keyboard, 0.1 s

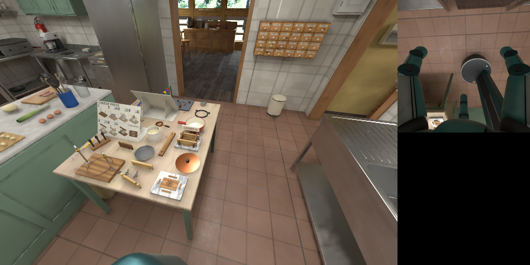R 573 607 -76, 4 100 0, -73 3 -68, 148, tips 0 -84 153, 73 42 153, -73 42 153. Base. Head 46 41. Camera 1689, 0 66 75, 100 0 0

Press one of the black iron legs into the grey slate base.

> w1 B -10 0 1.7
